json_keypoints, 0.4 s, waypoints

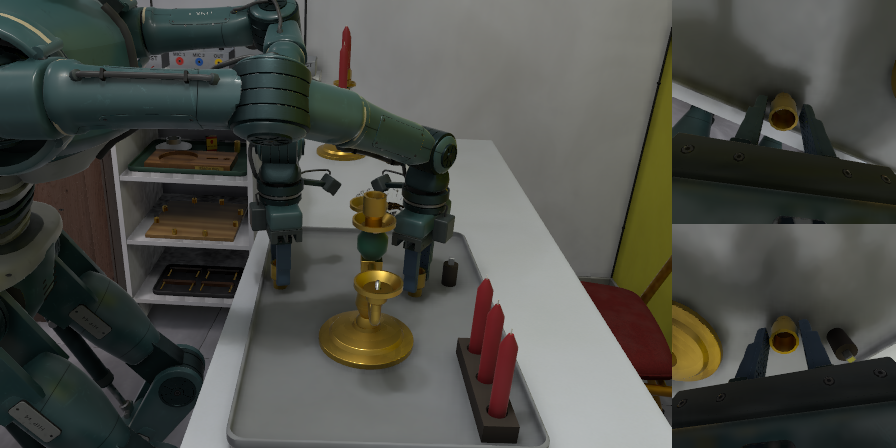R 580 -90 37, 0 0 -100, 58 82 0, 36. L 368 -63 36, 0 0 -100, 17 -98 0, 39. Base. Camera 372 -948 519, 8 91 -41, 100 -7 4
{"right": {"points": [580.1, -90.7, 156.8, 563.8, -112.9, 36.7, 595.8, -67.4, 36.8]}, "left": {"points": [367.5, -62.2, 156.4, 372.9, -91.6, 36.5, 362.6, -33.6, 36.3]}, "base": [0.0, 0.0, 0.000]}

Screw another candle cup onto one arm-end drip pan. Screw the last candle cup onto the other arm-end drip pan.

{"right": {"points": [580.0, -91.2, 159.7, 567.8, -107.2, 39.7, 591.5, -73.7, 39.8]}, "left": {"points": [367.7, -62.8, 156.9, 371.4, -82.3, 36.8, 364.3, -42.2, 37.0]}, "base": [0.1, -0.1, 0.000]}
